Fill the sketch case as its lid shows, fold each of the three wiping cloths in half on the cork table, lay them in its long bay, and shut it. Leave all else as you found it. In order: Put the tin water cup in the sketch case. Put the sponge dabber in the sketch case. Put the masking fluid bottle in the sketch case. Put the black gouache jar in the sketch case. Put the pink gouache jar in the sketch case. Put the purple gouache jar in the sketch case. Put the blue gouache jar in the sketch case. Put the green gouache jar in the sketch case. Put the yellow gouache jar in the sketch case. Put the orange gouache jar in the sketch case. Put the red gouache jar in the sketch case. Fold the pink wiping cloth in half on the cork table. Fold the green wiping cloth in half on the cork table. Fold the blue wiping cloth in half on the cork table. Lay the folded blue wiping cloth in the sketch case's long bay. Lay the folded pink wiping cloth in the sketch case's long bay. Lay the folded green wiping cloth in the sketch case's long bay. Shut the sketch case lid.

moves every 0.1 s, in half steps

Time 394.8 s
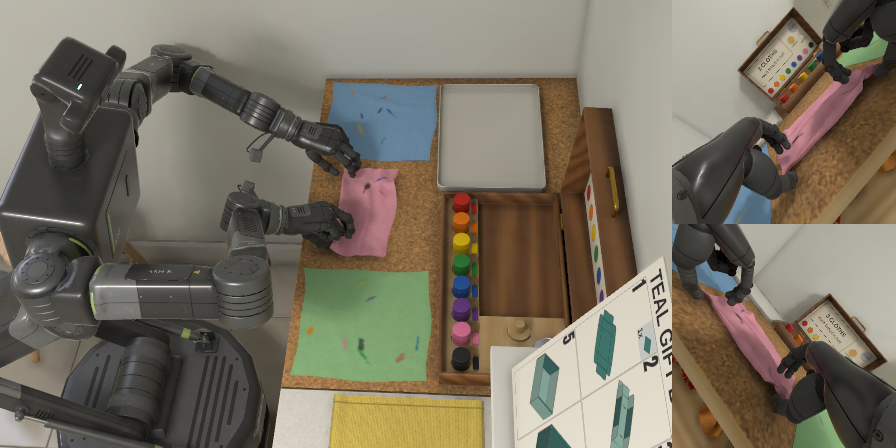C550 R466853533544590496586459530034t514524624i524572625m506572626r490540566l479540559e434789455 L470853580544590496417542537034t515477624i523428625m507427625r490460566l479461560e371827644

Rt502489502
Rt502489502 Lt501511501
R495502497t502488501
R494498498501500503500 L496500499501500503500
R494492498499500504500 L496494499499500504500t501512501
R494484498500500507500t502488501 L496484499500500507500
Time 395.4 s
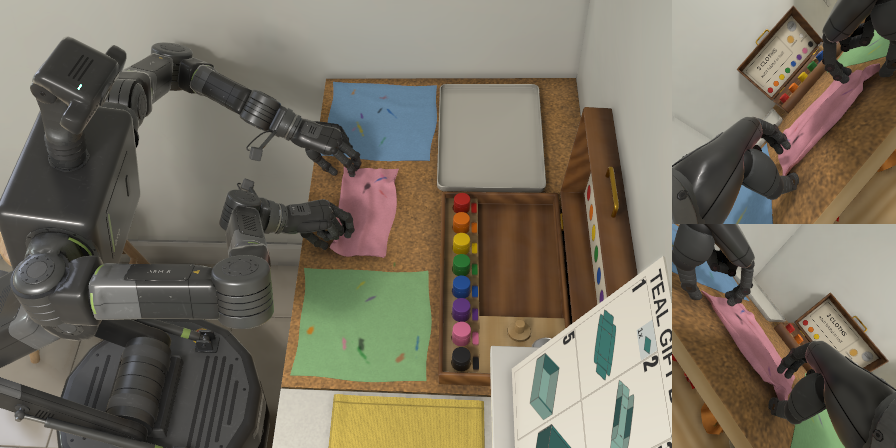C550 R465852533542590496587460530040t516517625i524572625m506572626r490540566l479540559e434788455 L470852580542590496416541537038t515481625i523428625m507427625r490460566l479461560e372826645

R495474497501500510500 L496476499501500510500t501510501
R499462494501500513500t500499500 L497464498501500513500t501504500
R501452491502500516500t499507499 L501454496502500516500t500494499
R509444487502500518500t498509499 L509444494502498518500t499491499
R514440483503500521500 L514440493501498520500
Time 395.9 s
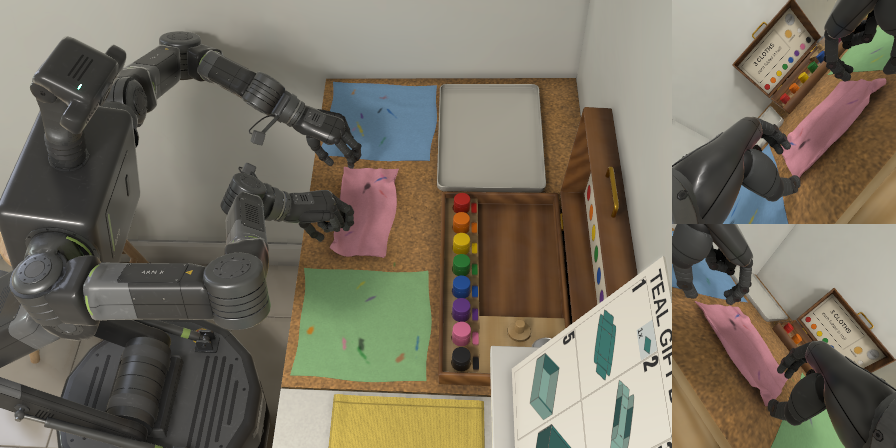C550 R466843532531595497591471529039t515518624i524572625m506572626r490540566l479540560e433781450 L470844580531595497412530537039t515482625i523428625m507427625r490460566l479461560e379820646

R518438483503500521500t499504500 L517438492501500520500
R518442483501500520500t500502500 L517442492501502520500t500498500
R514448485501500517500 L516448494502502518500
R512456489502500516500 L513454492502500516500
R508466491501500513500 L509464494501500513500
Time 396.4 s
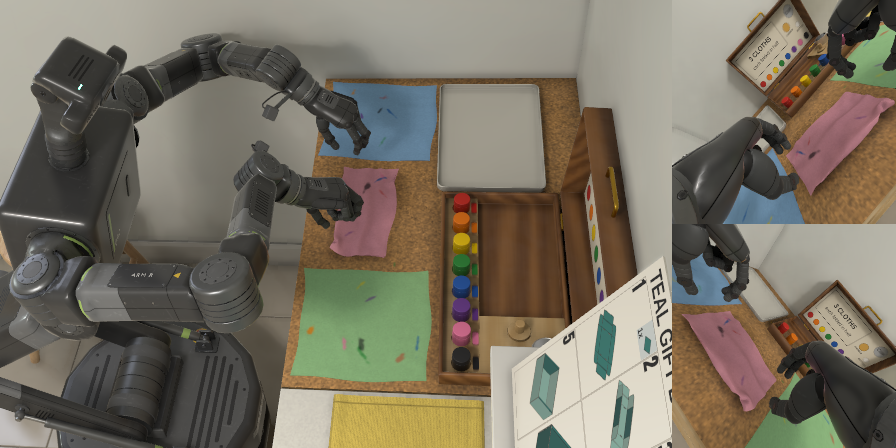C550 R469832529516599499594485529036t515521624i524572625m506572626r490540566l479540560e431773444 L474832578517599498409516537036t515479624i523428625m507427625r490460566l479461560e394819642

R505474492502500508500 L506474494501500510500
R502484494 L504484498
hold
R499496497500500500500
hold
